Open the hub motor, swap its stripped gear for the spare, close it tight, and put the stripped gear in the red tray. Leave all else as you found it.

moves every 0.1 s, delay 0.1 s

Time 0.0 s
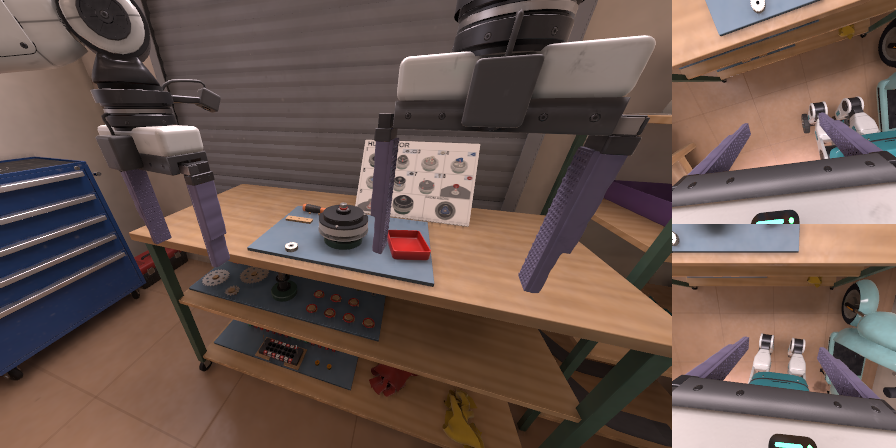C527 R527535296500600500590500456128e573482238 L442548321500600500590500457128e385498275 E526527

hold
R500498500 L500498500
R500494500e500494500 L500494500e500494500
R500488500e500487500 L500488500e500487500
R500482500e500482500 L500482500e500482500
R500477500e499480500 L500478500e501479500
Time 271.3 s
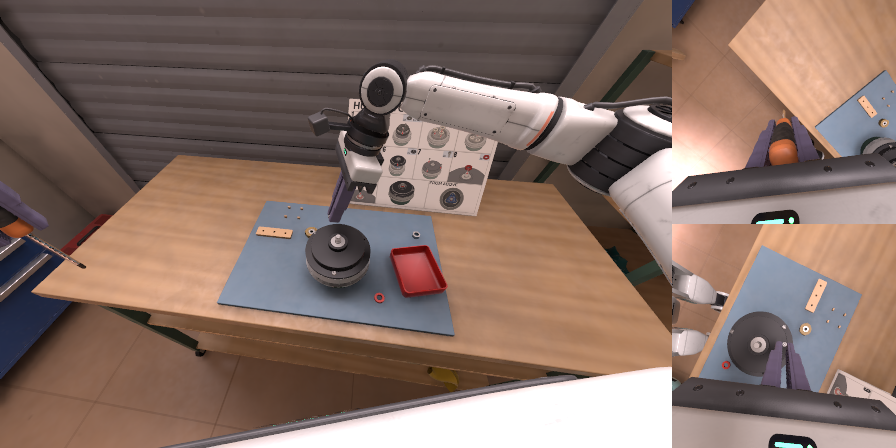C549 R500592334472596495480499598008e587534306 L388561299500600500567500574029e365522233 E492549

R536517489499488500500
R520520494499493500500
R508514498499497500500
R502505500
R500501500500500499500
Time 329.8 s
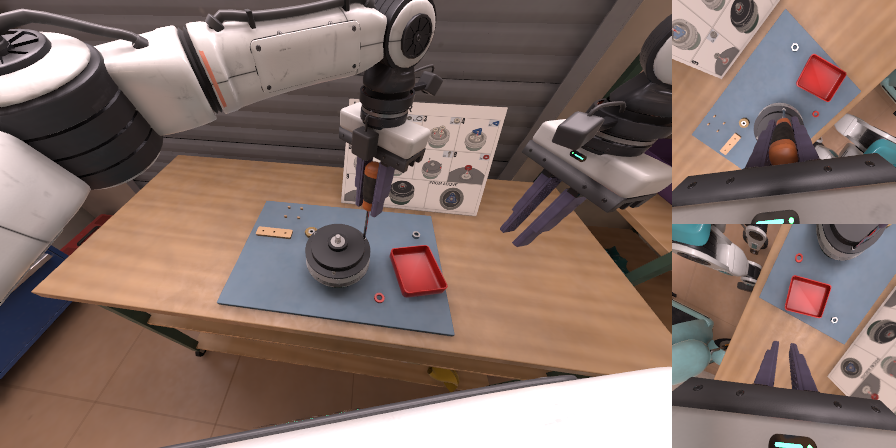C549 R577576309499600500478500598020e631530262 L515578328500600500559500420029e450517291 E492549

L500501501500558500500
L500501501500558500500
L500501501500557500500e501503501
L500501501500557500500
L501501500500558500500
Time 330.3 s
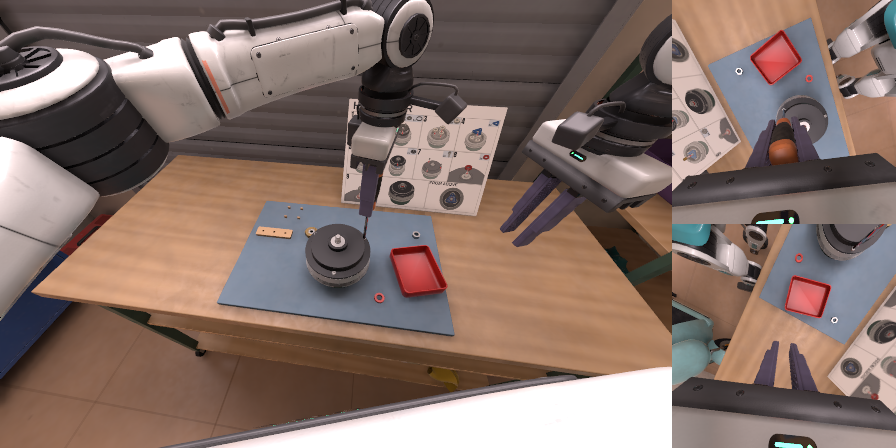C549 R577577309500600500478500598020e631530262 L515578328500600500455500411029e450519291 E492549

L501501500500558500500e500501500
L501501500500558500500
L501501500500558500500
L501501500500558500500
L501501500500554500500e501501500
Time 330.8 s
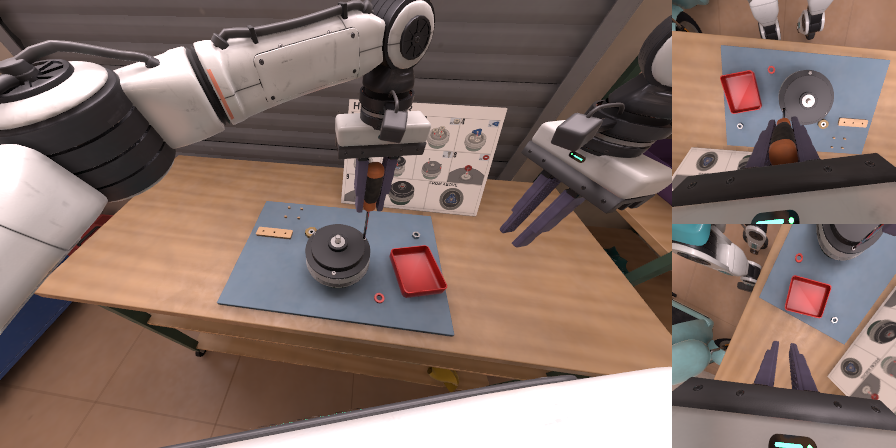C549 R577577309500600500478500598020e631530262 L515578328500600500400500502029e450521292 E492549

L500501500500533500500
L500501500500511500500
hold
hold
L500499500
L500498500500496500500
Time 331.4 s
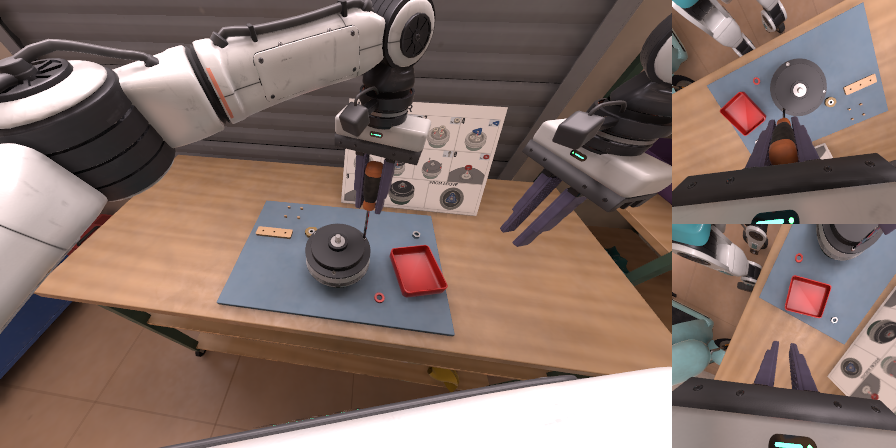C549 R577576309500600500478500598020e631530262 L515578328500600500409500541029e450521292 E492549

L500498500500475500500
L500498500500453500500
L499499500500444500500e501495500
L499500500500442500500
L499500500500442500500
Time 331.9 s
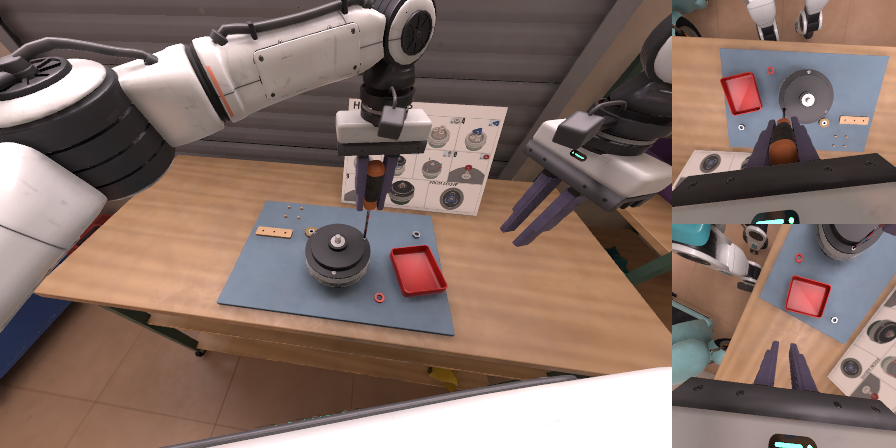C549 R577576309500600500478500598020e631530262 L515577328500600500401500483029e450520291 E492549

L500500499500443500500e500496499
L500499499500443500500
L499499499500442500500
L499500499500442500500e499496499
L500500499500442500500
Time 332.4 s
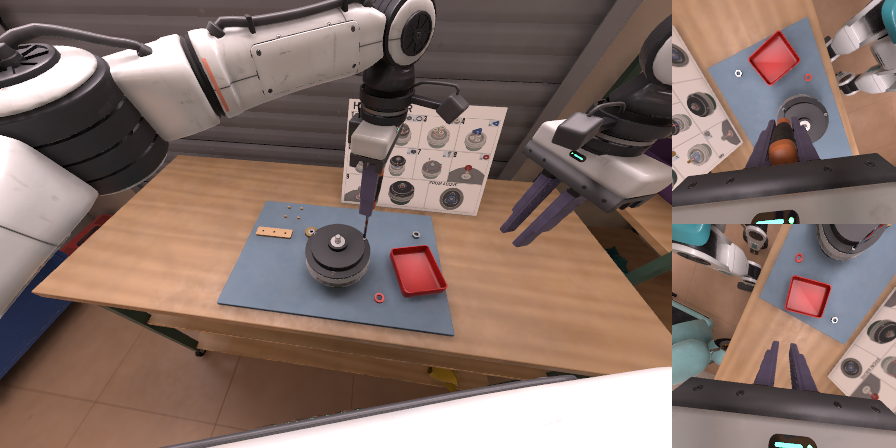C549 R577577309500600500478500598020e631530262 L515577328500600500471500404029e450519291 E492549

L501499499500442499500
L501500499500443499500e499495499
L500500500500443500500
L500499500500442500500
L500500500500442499500e501495500
